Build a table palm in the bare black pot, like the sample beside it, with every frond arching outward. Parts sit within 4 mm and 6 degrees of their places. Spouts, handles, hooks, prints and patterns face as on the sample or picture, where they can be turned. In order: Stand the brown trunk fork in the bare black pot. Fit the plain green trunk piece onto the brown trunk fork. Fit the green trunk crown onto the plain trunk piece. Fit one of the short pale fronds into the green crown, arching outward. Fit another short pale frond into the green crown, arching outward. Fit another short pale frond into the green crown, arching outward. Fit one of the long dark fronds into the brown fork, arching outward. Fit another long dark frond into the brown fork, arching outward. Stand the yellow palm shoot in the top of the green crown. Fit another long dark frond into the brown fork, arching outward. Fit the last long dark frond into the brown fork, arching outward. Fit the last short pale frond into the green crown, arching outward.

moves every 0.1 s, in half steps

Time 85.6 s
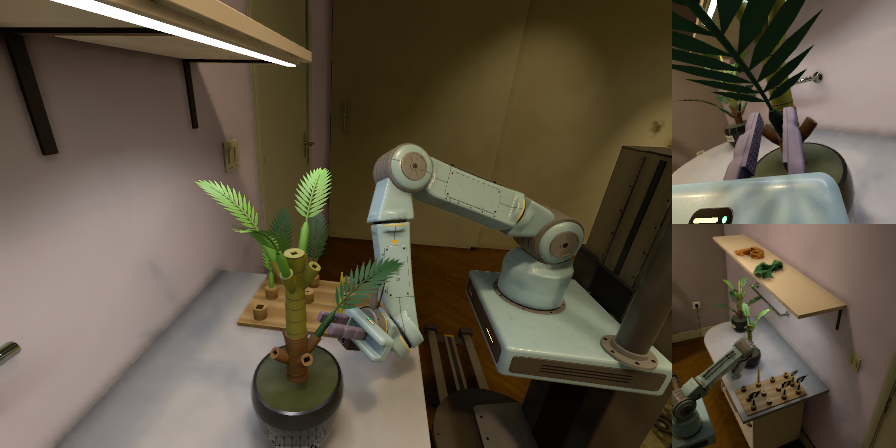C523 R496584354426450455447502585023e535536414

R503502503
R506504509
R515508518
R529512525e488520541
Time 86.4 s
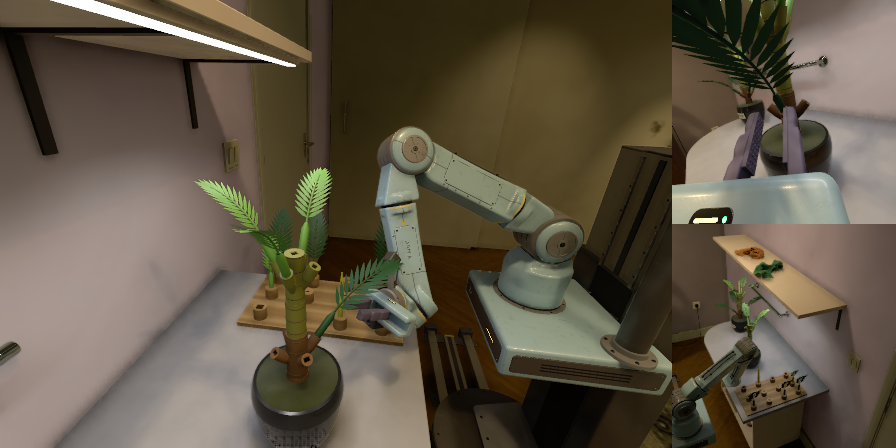C523 R509585365428466440437498577023e538529423

R531474541531472471500
R531472546535470469500
R529472553538470470500
R527470569541470473500
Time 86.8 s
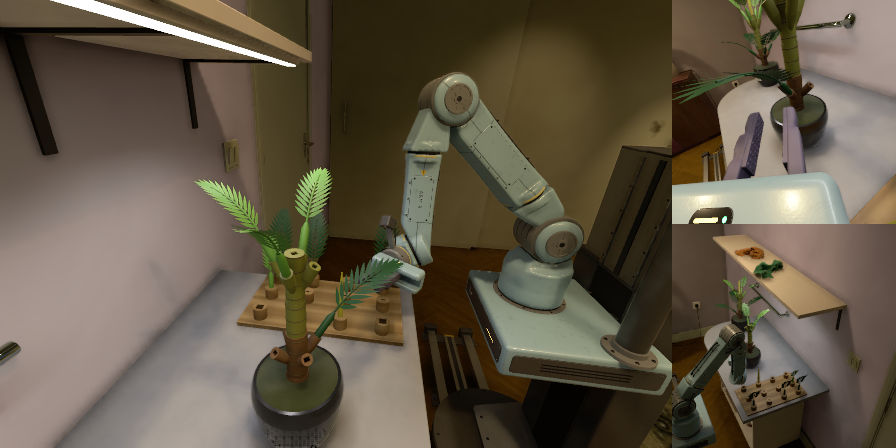C523 R515579376439499420421495560023e557502426

R525468585544472476500
R513466600546478486500
R502470604544484498500
R490474605538490509500
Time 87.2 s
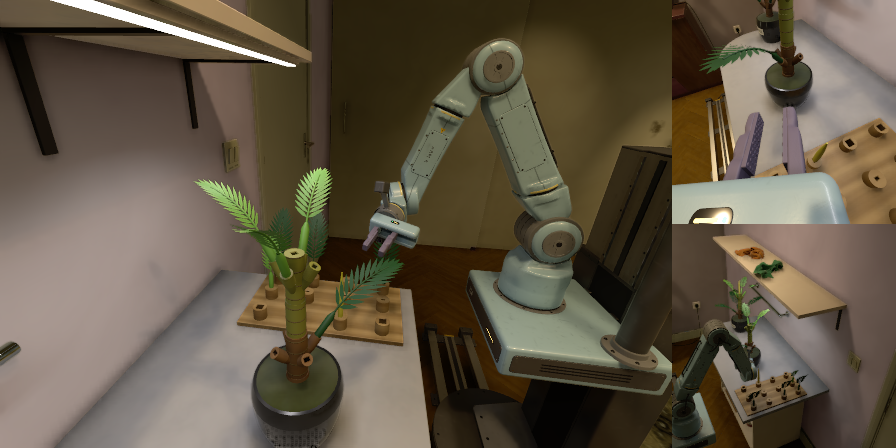C523 R518572397452530418412483545023e579486432

R480474609533496519500
R473478607528500528500
R467478607524502534500
R462480607523504538500
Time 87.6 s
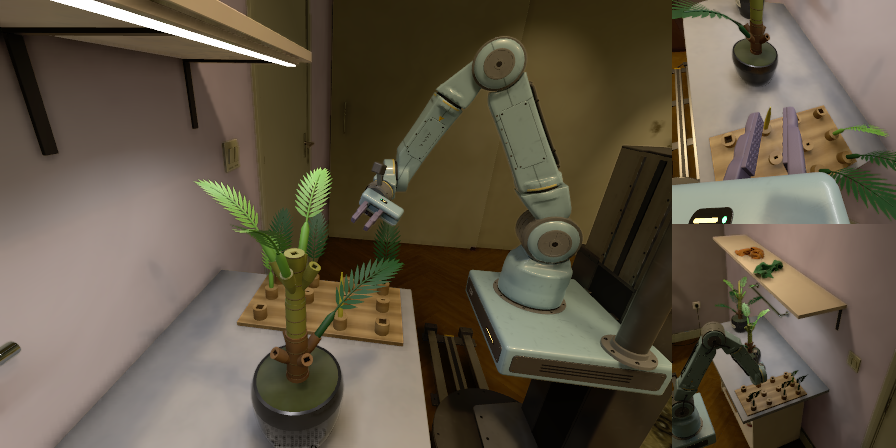C523 R512567421445535424419457539023e585484439

R464482604522506539500
R462480607522506539500
R462480607522504539500
R464480606522504539500
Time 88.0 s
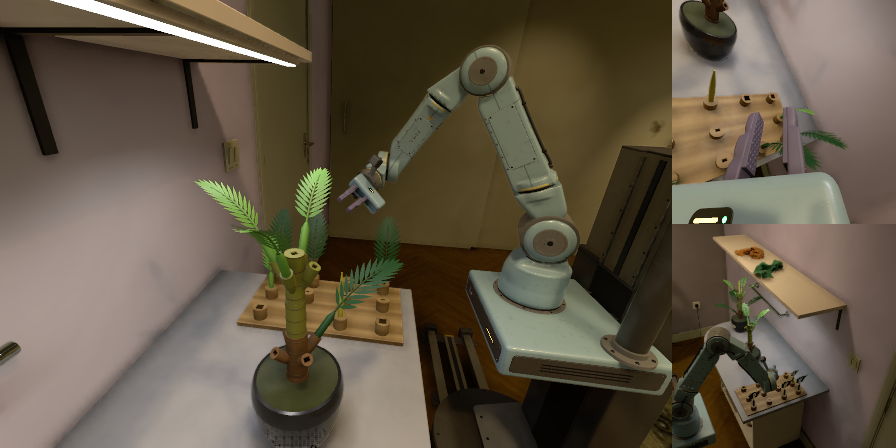C523 R504562444433529432437429532023e583486447

R464480606522506541500
R462482605524504544500
R459486604526500546500
R457496594532494548500
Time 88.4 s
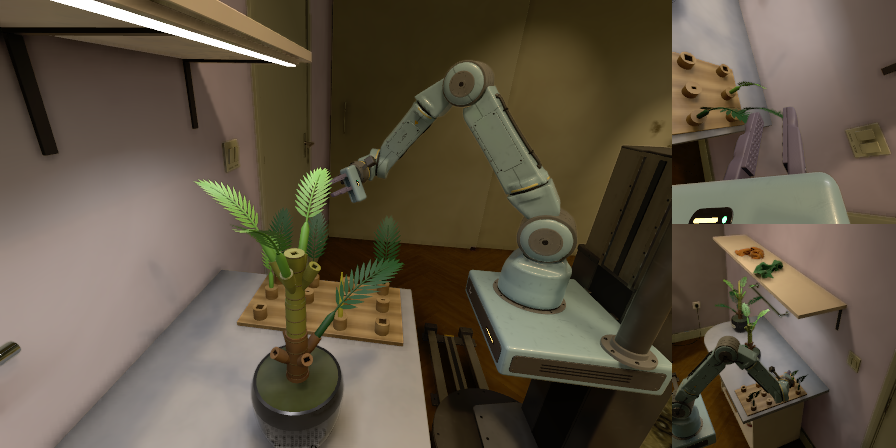C523 R495559466425518437465408517023e579492459

R459504581535490551500
R461516560535486551500
R464524540536480548500
R467534519539476545500
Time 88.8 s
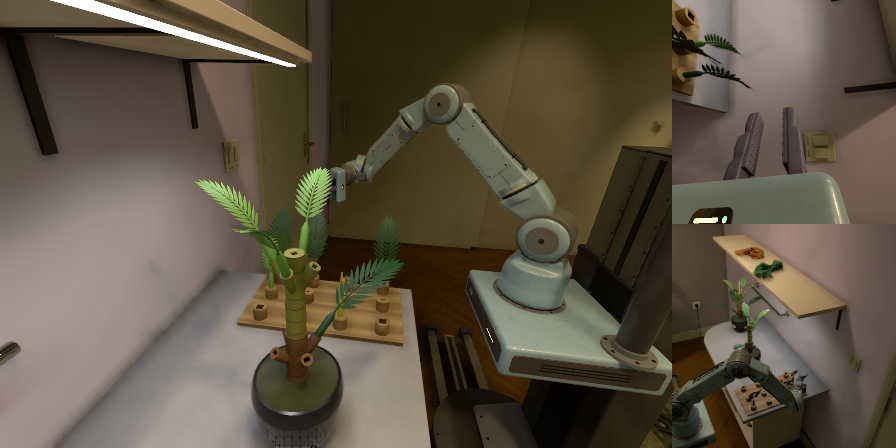C523 R487563478429508430501401488023e573505473

R468542506540474542500
R473546491539472540500
R476552482541470538500
R476558473542468537500
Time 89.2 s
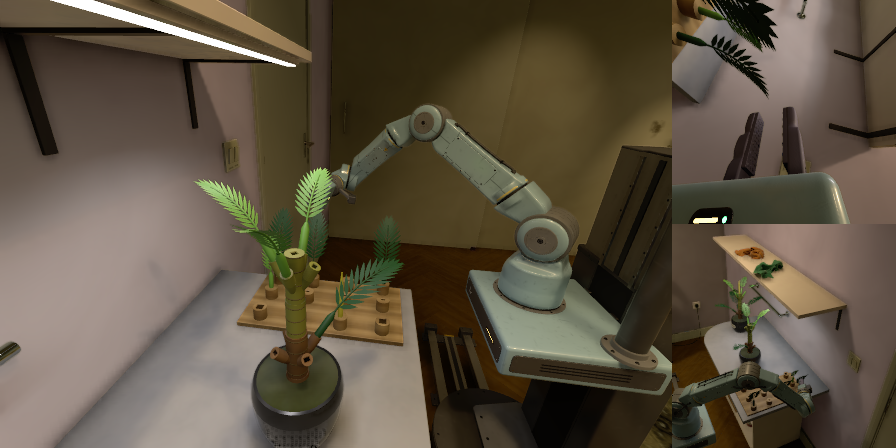C523 R481574476443512419534414464023e566518482

R477562468542468535500
R476564466542468535500
R476562466542468535500
R477562468544468534500
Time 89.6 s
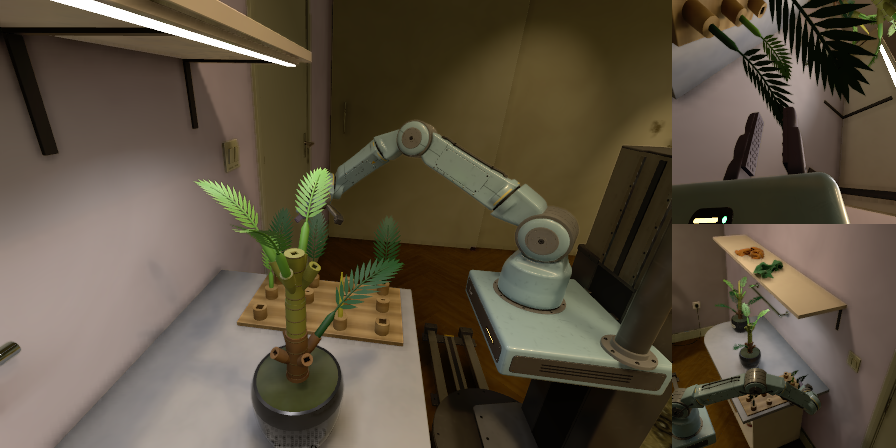C523 R476587469459525412565441453023e559529483

R475562469544470534500
R475562469544470534500
R475564469542468535500
R476560473541470533500
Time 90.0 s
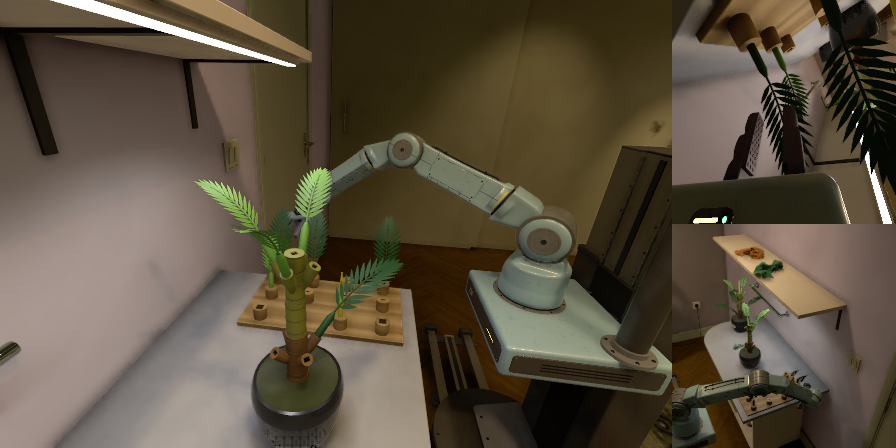C523 R471601462471544415588476458023e552537480

R478554476538472530500
R485540482528480523500e478512476
R489528487519486516500
R495514493510492509500
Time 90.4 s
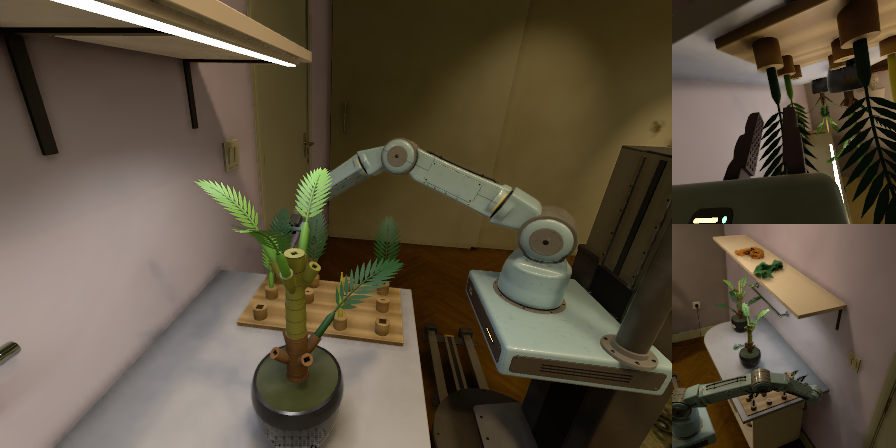C523 R467609459475555420595498469023e547540475

hold
hold
hold
hold
R496508489
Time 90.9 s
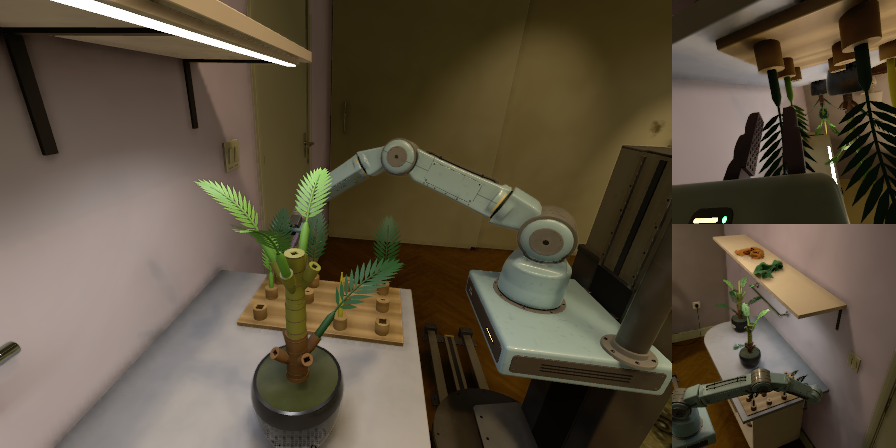C523 R467609459475555421595499469023e547541475

R491516478
R488522468
R487524466
R488520468
